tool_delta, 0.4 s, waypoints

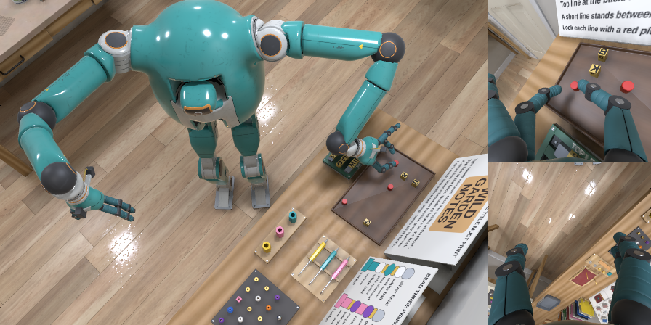R -500 1023 383, 0 100 0, 100 0 0, 126, tips 0 -75 146, 12 74 147, -12 74 147. L 334 1294 642, 80 59 5, -22 37 -90, 65, tips 0 21 146, 12 -104 128, -12 -19 146. Base. Camera 1361, -11 89 45, 99 12 0

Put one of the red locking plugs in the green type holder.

R500500500 L501499505518468478499t500500500i500500501m500500500 B500500500
